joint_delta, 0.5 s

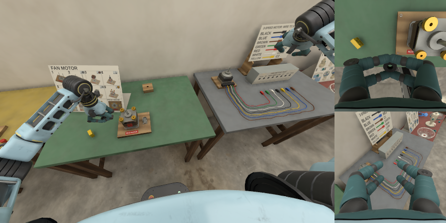R joints 101 82 -81 96 -137 86 -29, 523 -609 1240, 47 -67 -57, -82 -58 0, 28, tips 18 -22 131, 19 22 131, -19 22 131, -19 -23 131. L joints 49 44 -45 96 -118 105 -53, 496 251 958, 0 0 -100, 0 -100 0, 0, tips 19 5 109, 19 -6 109, -19 -6 108, -19 6 108. Torso joints 753. Base. Camera 127 -14 1445, 60 -10 -79, -17 -99 0

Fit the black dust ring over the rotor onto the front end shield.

R500501500502500501500499t500500500i500500500m500500500r500501500 L646342362366520480581500t500495496i500508494m500507495r500493495 B500500500
